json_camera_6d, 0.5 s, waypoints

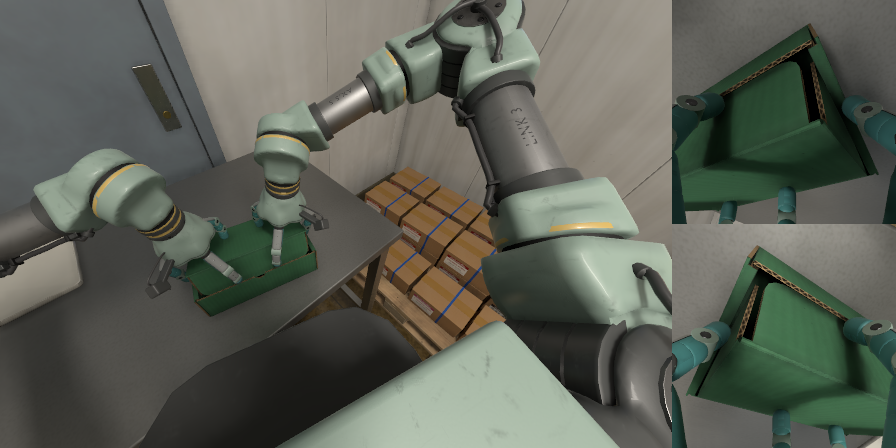R -123 30 544, -18 63 76, -85 28 -44, 106, tips 0 -56 147, 54 30 146, -57 30 146. L -249 81 500, 8 53 85, -89 43 -18, 110, tips 0 60 146, 54 -30 147, -58 -30 145. Base. Camera 528, 0 -67 -75
{"right": {"position": [-0.123, 0.030, 0.544], "rotation": [0.486, 0.727, -0.485, -0.854, 0.278, -0.439], "gripper": 0.106, "thumb": [0.000, -0.056, 0.147], "index": [0.054, 0.030, 0.146], "middle": [-0.057, 0.030, 0.146]}, "left": {"position": [-0.249, 0.081, 0.500], "rotation": [0.457, 0.736, -0.499, -0.886, 0.426, -0.182], "gripper": 0.110, "thumb": [0.000, 0.060, 0.146], "index": [0.054, -0.030, 0.147], "middle": [-0.058, -0.030, 0.145]}, "base": [0.000, 0.000, 0.000]}

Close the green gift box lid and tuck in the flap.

{"right": {"position": [-0.103, 0.036, 0.549], "rotation": [0.643, 0.548, -0.535, -0.766, 0.462, -0.447], "gripper": 0.106, "thumb": [0.000, -0.061, 0.147], "index": [0.053, 0.031, 0.146], "middle": [-0.052, 0.031, 0.147]}, "left": {"position": [-0.257, 0.096, 0.494], "rotation": [0.288, 0.686, -0.668, -0.957, 0.229, -0.177], "gripper": 0.105, "thumb": [0.000, 0.061, 0.146], "index": [0.052, -0.030, 0.147], "middle": [-0.051, -0.030, 0.147]}, "base": [0.000, 0.000, 0.000]}
